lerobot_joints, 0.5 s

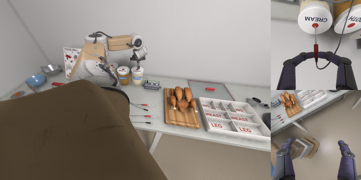R joints 19 115 19 142 -53 35 -129, 285 -292 413, 36 38 -85, 48 -86 -18, 126, tips 0 -74 146, 0 74 147. L joints 47 86 -50 88 -63 -50 59, 356 764 250, 27 74 -62, -94 35 0, 7, tips 0 13 130, 0 -11 131. Torso joints 653. Base. Head 67 45. Camera 45 77 646, 28 65 -70, 92 -39 0
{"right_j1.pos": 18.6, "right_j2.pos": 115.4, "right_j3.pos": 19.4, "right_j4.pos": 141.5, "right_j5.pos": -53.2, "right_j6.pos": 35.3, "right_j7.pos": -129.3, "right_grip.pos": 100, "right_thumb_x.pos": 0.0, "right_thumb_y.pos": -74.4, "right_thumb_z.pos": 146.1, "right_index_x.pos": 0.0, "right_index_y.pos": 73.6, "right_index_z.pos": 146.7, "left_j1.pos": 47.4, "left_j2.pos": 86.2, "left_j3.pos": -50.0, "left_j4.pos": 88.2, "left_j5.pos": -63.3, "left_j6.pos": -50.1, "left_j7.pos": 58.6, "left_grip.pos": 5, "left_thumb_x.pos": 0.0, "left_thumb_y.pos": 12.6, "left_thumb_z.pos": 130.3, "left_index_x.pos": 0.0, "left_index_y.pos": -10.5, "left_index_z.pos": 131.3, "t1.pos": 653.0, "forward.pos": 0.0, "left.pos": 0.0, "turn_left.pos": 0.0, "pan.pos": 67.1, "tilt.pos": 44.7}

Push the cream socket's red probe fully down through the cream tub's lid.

{"right_j1.pos": 18.6, "right_j2.pos": 115.4, "right_j3.pos": 19.4, "right_j4.pos": 141.5, "right_j5.pos": -53.2, "right_j6.pos": 35.3, "right_j7.pos": -129.3, "right_grip.pos": 100, "right_thumb_x.pos": 0.0, "right_thumb_y.pos": -74.4, "right_thumb_z.pos": 146.1, "right_index_x.pos": 0.0, "right_index_y.pos": 73.6, "right_index_z.pos": 146.8, "left_j1.pos": 45.7, "left_j2.pos": 86.1, "left_j3.pos": -51.3, "left_j4.pos": 87.9, "left_j5.pos": -60.0, "left_j6.pos": -50.0, "left_j7.pos": 58.2, "left_grip.pos": 0, "left_thumb_x.pos": 0.0, "left_thumb_y.pos": 2.5, "left_thumb_z.pos": 123.4, "left_index_x.pos": 0.0, "left_index_y.pos": 5.4, "left_index_z.pos": 120.2, "t1.pos": 653.0, "forward.pos": 0.1, "left.pos": -0.1, "turn_left.pos": 0.0, "pan.pos": 67.0, "tilt.pos": 44.7}
